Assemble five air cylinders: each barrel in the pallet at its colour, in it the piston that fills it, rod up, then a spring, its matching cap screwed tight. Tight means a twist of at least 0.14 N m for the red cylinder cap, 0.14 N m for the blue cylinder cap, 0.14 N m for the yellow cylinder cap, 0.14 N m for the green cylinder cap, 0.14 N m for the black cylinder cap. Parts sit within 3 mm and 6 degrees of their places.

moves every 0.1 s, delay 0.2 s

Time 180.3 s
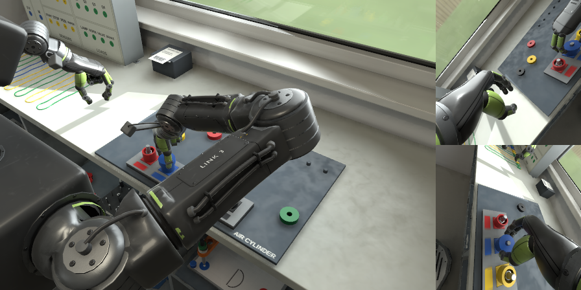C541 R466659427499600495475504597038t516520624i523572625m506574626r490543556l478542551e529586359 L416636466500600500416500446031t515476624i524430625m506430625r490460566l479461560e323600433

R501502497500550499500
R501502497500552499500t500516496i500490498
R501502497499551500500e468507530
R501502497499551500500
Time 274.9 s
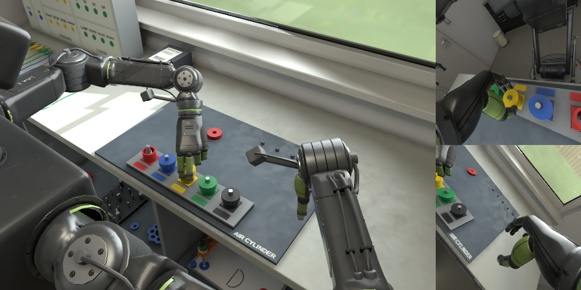C541 R544636369500600500529500596059t515510624i524583625m506583625r490540566l479540559e536597271 L481659417499600501512499599037t515480624i524427625m506428624r490457556l478458551e417607447

L499501500500551500500e535494476
L499501500500547500500t499484497m501509498e528490479
L500500500501541500500
L499500500501531500500
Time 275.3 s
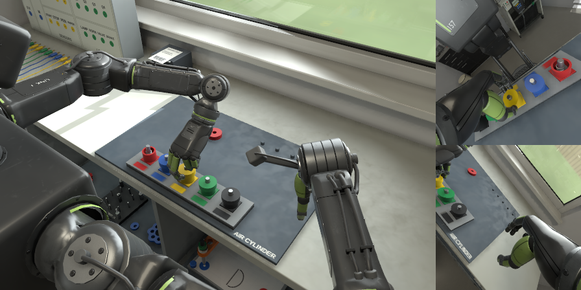C541 R544636369500600500529500596059t515510624i524583625m506583625r490540566l479540559e536597271 L481660416501600502577499563037t515480624i524427625m506428624r490457556l478458551e431602438

L500500500500520500500
L500501500500510500500
L499501500500504500500
hold
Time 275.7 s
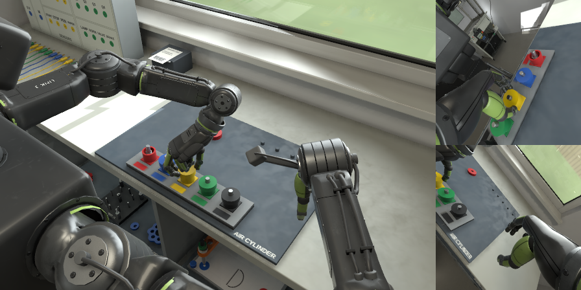C541 R544636369500600500529500596059t515510624i524583625m506583625r490540566l479540559e536598271 L481660416501600502596498529037t514480624i524427625m507427625r490457556l478458551e434601435

hold
L500500500t501487498i498508499m499507499
L500499500t500495499i499503499m500503499
L499498500t500501500i500499500m500499500
L499498500500499500500t500503500i501497500m501497500
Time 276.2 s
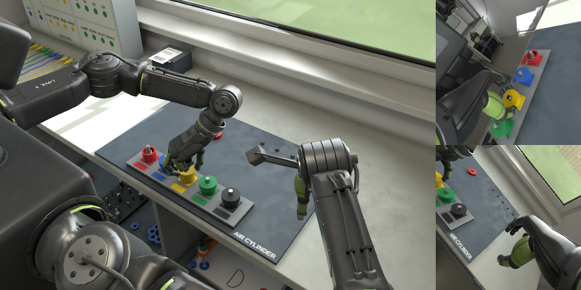C541 R544636369500600500529500596059t515510624i524583625m506583625r490540566l479540559e536598271 L481659416501600502596499527038t514480624i524426625m507427625r490457556l478458551e434601435

L499497500500492500500t500505500i500495500m500495500
L499496500500483500500t501510500i500490500m500490500r500501502l500501501e496496504
Re501499500 L498496501500472499500t501508500i499493500m499492500r500502506l501502505e491490508
L498496501500463499500t501504500m499496500r500501505l500502504e484494513
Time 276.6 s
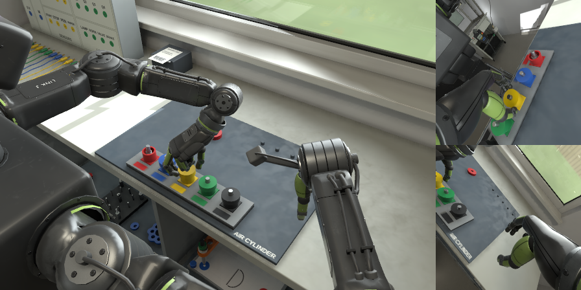C541 R544636369500600500529500596059t515510624i524583625m506583625r490540566l479540559e536598271 L481659417501600502592499539050t514485624i524421625m507421625r490457556l478458551e433601436

L497497501499457500500r500501503l501502506e476500517
L498497501499452500500r500502504
L498497501499450499500l501500504
L498498500499450499500r500501503l500500502
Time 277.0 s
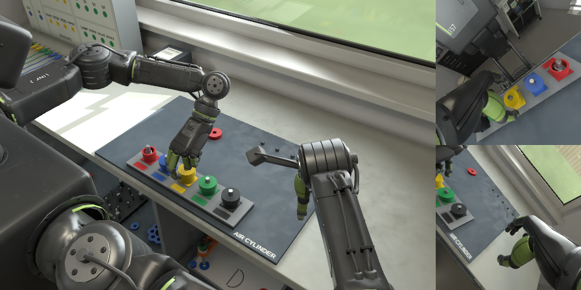C541 R544636369500600500529500596059t515510624i524583625m506583625r490540566l479540559e536598271 L481658417500600502551499586058t515489624i524417625m506417625r490459562l479461557e424599443

L498499500499450500500r500500502
L498500499500449500500e456495517
L498500499500449499500r500499501
L498499500500450499500e463480509
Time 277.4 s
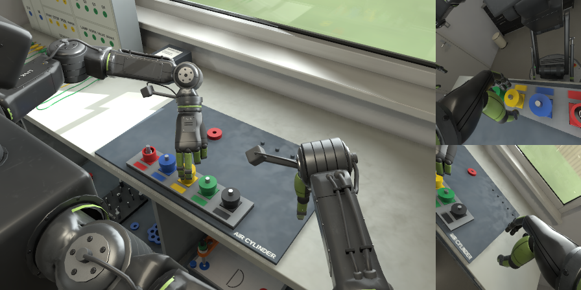C541 R544636369500600500529500596059t515510624i524583625m506583625r490540566l479540559e536598271 L480658417499600501477499597058t515489624i524417625m506417625r490461565l479461559e405600452

L498499499500455499500
L498498499500461499500
L499498499500466499500
L499499500500470500500
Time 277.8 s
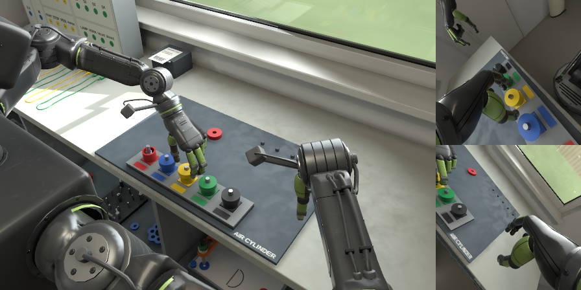C541 R544636369500600500529500596059t515510624i524583625m506583625r490540566l479540559e536598271 L480657417500600500421499561058t515489624i524417625m506417625r490460566l479461559e393590455

L498499499500473500500
L498499499500474500500e502483496
L498499499500473500500
L499500499500468500500
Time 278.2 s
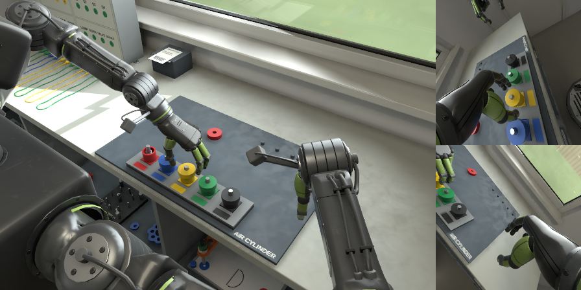C541 R544636369500600500529500596059t515510624i524583625m506583625r490540566l479540559e536598271 L480657417500600500403500523058t515489624i524417625m506417625r490460566l479461559e393578452

L500499499500466500500
L500498500501462500500
L500498500501456500500
L500499499501451500500e540504489
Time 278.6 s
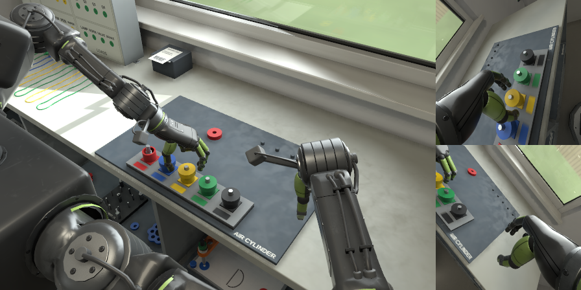C541 R544636369500600500529500596059t515510624i524583625m506583625r490540566l479540559e536598271 L480657417499600500404499472058t515489624i524417625m506417625r490460566l479461559e398582452

L500500499501449500500
L500501499501451500500e546505481
L499502499501455501500
L498503499501463501500
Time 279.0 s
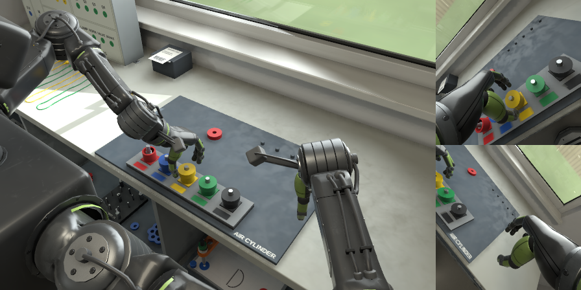C541 R544636369500600500529500596059t515510624i524583625m506583625r490540566l479540559e536598271 L481657417501600500447500415058t515489624i524417625m506417625r490460566l479461559e415584446

L498504499500474501500
L498504500500484500500
L499501500500493500500
hold
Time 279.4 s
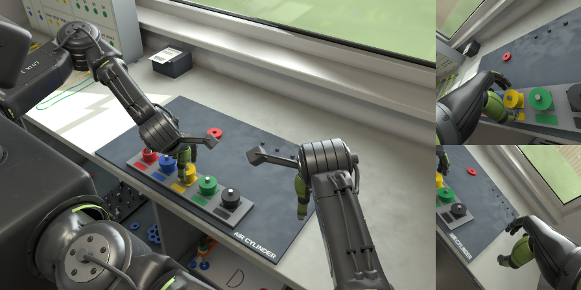C541 R544636369500600500529500596059t515510624i524583625m506583625r490540566l479540559e536598271 L481659416501600500486500401058t515489624i524417625m506417625r490460566l479461559e424588442

hold
Lt500496500i500503500m500503500
Lt500494500i500505500m500505500
Li500505500m500505500
Lt500495500i500505500m500505500
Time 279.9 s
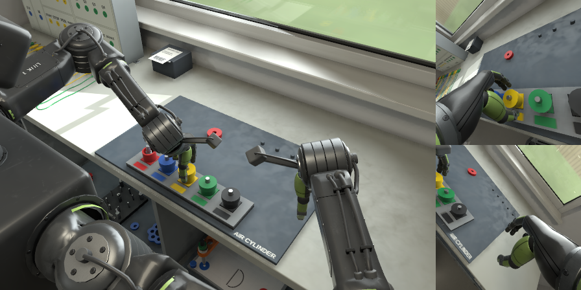C541 R544636369500600500529500596059t515510624i524583625m506583625r490540566l479540559e536598271 L481659416500600500488500401052t515486624i524419625m506419625r490460566l479461559e425588441

Li500505500m500505500
Lt500497500i500505500m500505500
Lt500501500i500505500m500505500
Lt500502500i500505500m500505500
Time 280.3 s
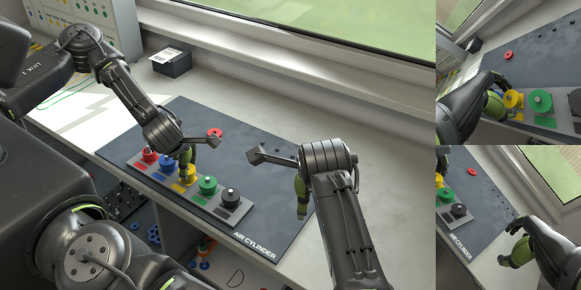C541 R544636369500600500529500596059t515510624i524583625m506583625r490540566l479540559e536598271 L481659416500600500488500401042t515483624i524425625m506425625r490460566l479461559e425588441

Lt500498500i500501500m500501500
Lt501489499i500502499m500502499r500500499l500500499
Lt502482497i499505499m500505498r500500497l501500497
Lt501481497i499507499m500507498
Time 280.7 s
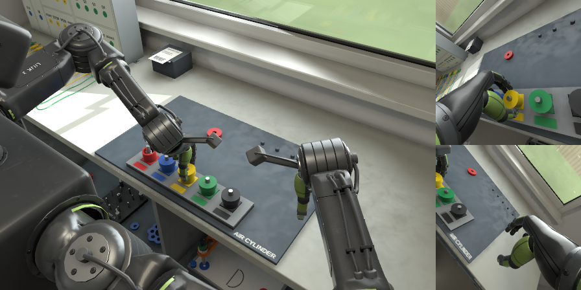C541 R544636369500600500529500596059t515510624i524583625m506583625r490540566l479540559e536598271 L481659416500600500488500401042t515484624i524428626m506427626r490460566l479461559e425588441

Li499509498m500509497r500500497l501499497
L498500500500506500500i499510498r500500497l501499497
L498501500500515500500e492493504
L498501500500525500500t501483497m500509498r500500497l500500498
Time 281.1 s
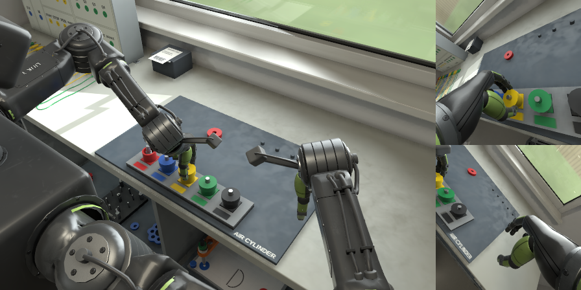C541 R544636369500600500529500596059t515510624i524583625m506583625r490540566l479540559e536598271 L481659416500600500484500401038t515481624i524428625m506427625r491460562l479460555e424588442

L498502501499535500500
L498502501499542500500t501482496m500508498r499499497l500500498e466495517
L497502501499548500500
L497503500499551500500e457496516
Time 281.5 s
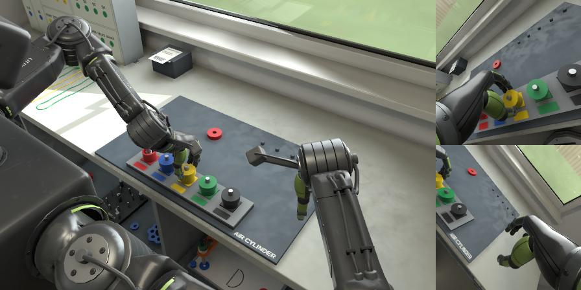C541 R544636369500600500529500596059t515510624i524583625m506583625r490540566l479540559e536598271 L481659416500600500439500420038t515482624i524428625m506428625r490460559l479460553e414585447

L497503500499550500500t500482496r500499499l500499499
L497503500499545500500e470494507
L496503500499539500500e482487501
L496503500499536500500r500499499l500499499e495476494
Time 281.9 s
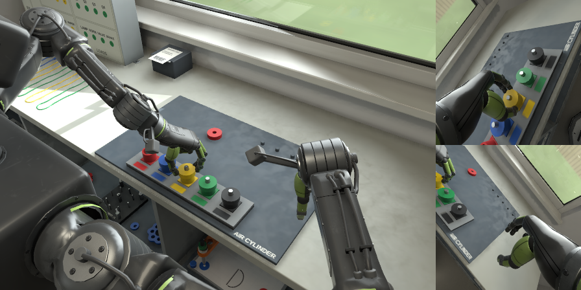C541 R544636369500600500529500596059t515510624i524583625m506583625r490540566l479540559e536597271 L481660416500600501402500481038t516481624i524428625m506428625r490459557l478459552e398582452

L497503501499529500500
L497502502499524500500
L498502502500521500500e498510504
L498503501500520501500e492532512
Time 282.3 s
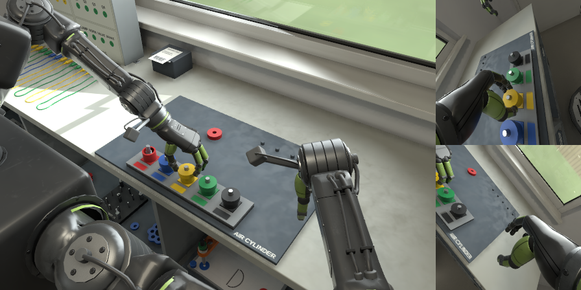C541 R544636369500600500529500596059t515510624i524583625m506583625r490540566l479540559e536598271 L480660416501600500404500527038t515480624i524427625m506427625r490458556l478458551e397573450

L497503501500522501500e489546514
L498503500500529501500e495556511
L497503500499535501500e503559506
L497503501499540501500
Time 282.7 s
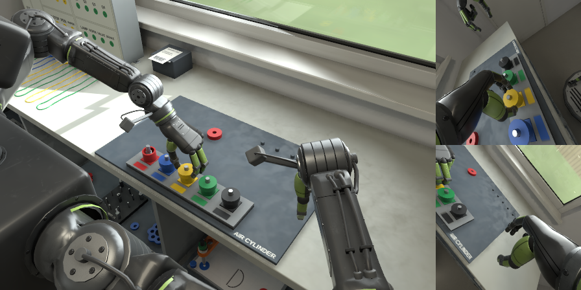C541 R544636369500600500529500596059t515510624i524583625m506583625r490540566l479540559e536598271 L481660417501600501419500559038t515480624i524427625m506428625r490458556l478458551e393591455

L497503501500546501500
L497503500500550501500
L497503501500551501500e542510486
L497503501500551501500
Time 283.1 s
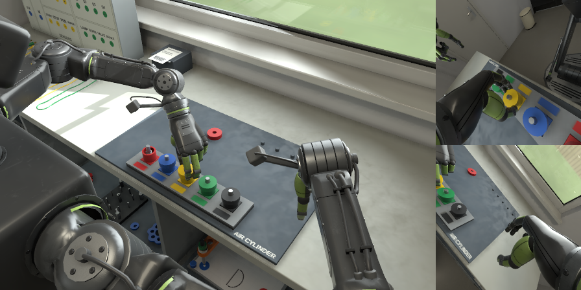C541 R544636369500600500529500596059t515510624i524583625m506583625r490540566l479540559e536598271 L480660417501600500472500596038t515480624i524427625m506428625r490458556l478458551e403605453

L497503501500551501500e545498479
L498503501500551501500
L498503501501551500500e541493475
L498502501501549500500
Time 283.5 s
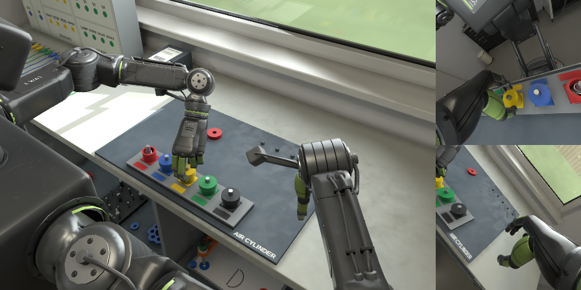C541 R544636369500600500529500596059t515510624i524583625m506583625r490540566l479540559e536598271 L480660417501600499546500589038t514480624i524427625m506428625r490458556l478458551e422604444

L498502501501543501500
L498502501501535501500
L498502501501525500500
L498502501500515500500
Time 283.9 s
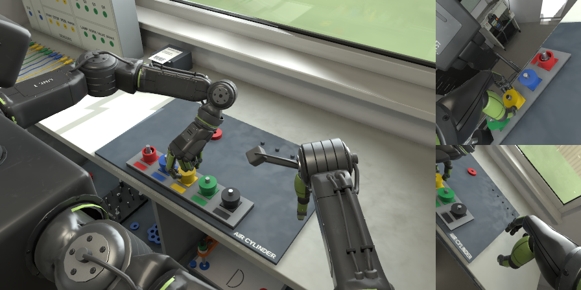C541 R544636369500600500529500596059t515510624i524583625m506583625r490540566l479540559e536597271 L480660417500600500590500543038t514480624i524427625m506428625r490458556l478458551e433602436

L498502501500507500500
hold
L498502500501500500500
hold
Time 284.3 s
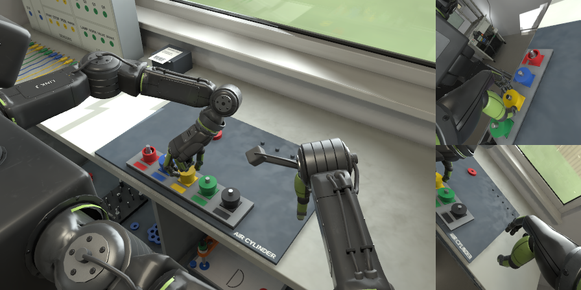C541 R544636369500600500529500596059t515510624i524583625m506583625r490540566l479540559e536597271 L480660417500600499595500530038t514480624i524428625m506428625r490458556l478458551e434602435

Lt503483497r500499500
Lt502490499i500505499m500504499
L498501501t500499500i500501500m500501500r500501500
L498500501t500502500i500498500m500498500r500501500
L499499501t500503500i500496500m500496500
L499498500500496500500t500508500i500490500m500490500r500500502l500501501
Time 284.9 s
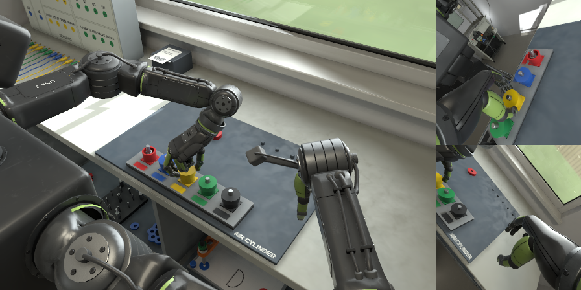C541 R544636369500600500529500596059t515510624i524583625m506583625r490540566l479540559e536597271 L480660417500600500595500530040t514482624i524427625m506427625r490458556l478458551e434602435

L499497500500489500500t501509500i500490500m500489500r500500504l500501504e498496502
L498496500500479500500t501505500i500494500m500493500r500501503l500501503e496494505
L498495500500469500500i500498500r500501506l501501505e488495511
L498495500500460500500l500500503
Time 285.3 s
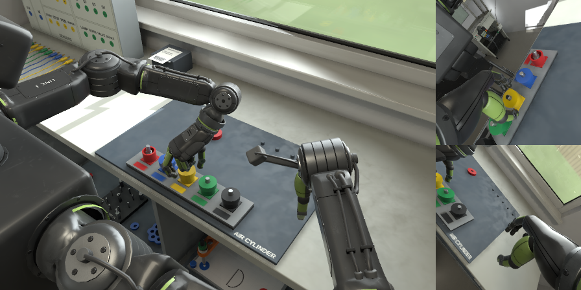C541 R544636369500600500529500596059t515510624i524583625m506583625r490540566l479540559e536598271 L480659417500600500589500546059t514490624i524417625m506416625r490458559l478460554e432601437

L498497500500454500500m500501500r500501504l500500503
L498497500500451500500l500500502
L498498500500450499500r500500502
L498498500500450499500l501501502
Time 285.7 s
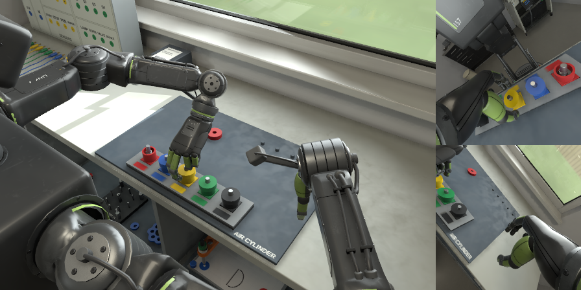C541 R544636369500600500529500596059t515510624i524583625m506583625r490540566l479540559e536598271 L480658417499600501541500591058t515490624i524417625m506417625r490460564l478460558e421602445

L498499500500450500500e457496518
L498499499500450500500
L498499500500450499500e459485511
L498499500500453499500
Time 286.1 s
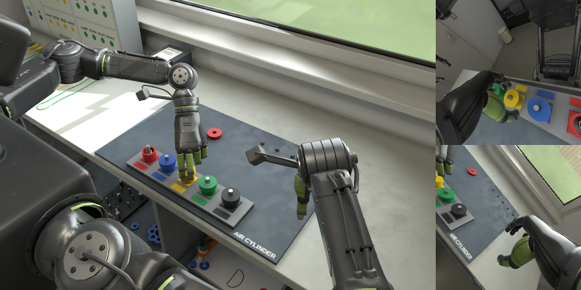C541 R544636369500600500529500596059t515510624i524583625m506583625r490540566l479540559e536597271 L480658417499600501467499594058t515490624i524417625m506417625r490460566l479461559e402600453

L499498499500459499500
L499498499501465499500
L499499499501468500500e494467497
L499499499500470500500
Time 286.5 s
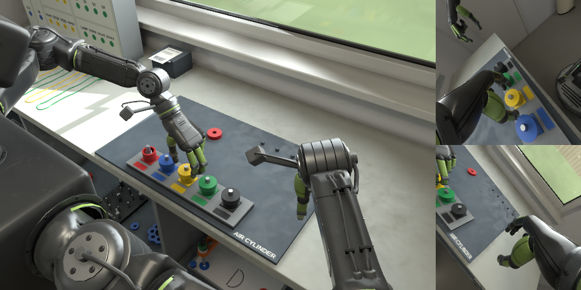C541 R544636369500600500529500596059t515510624i524583625m506583625r490540566l479540559e536598271 L480658417500600501417499556058t515490624i524417625m506417625r490460566l479461559e392591455

L498499499500472500500e506469492
L498499499500474500500
L498499499500471500500
L499499500500467500500
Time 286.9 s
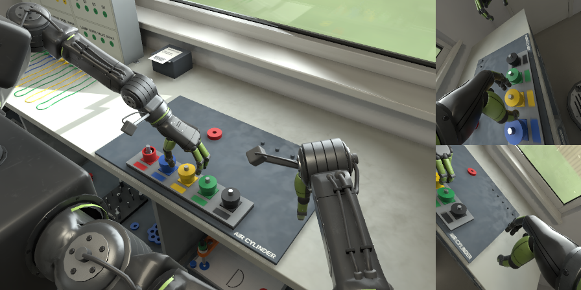C541 R544636369500600500529500596059t515510624i524583625m506583625r490540566l479540559e536598271 L480658417499600500402499518058t515490624i524417625m506417625r490460566l479461559e393579452

L500499500500464499500
L501499499501459499500e526509496
L501499499501453500500
L500499499501450500500e544503486
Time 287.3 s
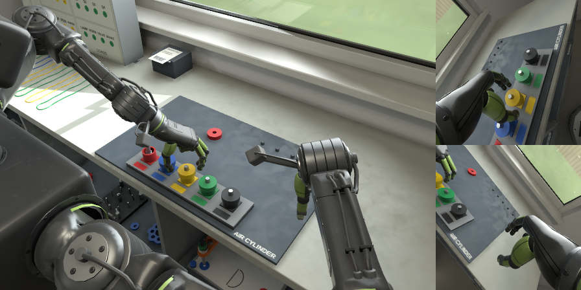C541 R544636369500600500529500596059t515510624i524583625m506583625r490540566l479540559e536598271 L480658417500600500407500464058t515490624i524417625m506417625r490460566l479461559e399583452

L499500499501449500500
L499501499501453500500e543506481
L499503499500459501500
L499504500500469501500
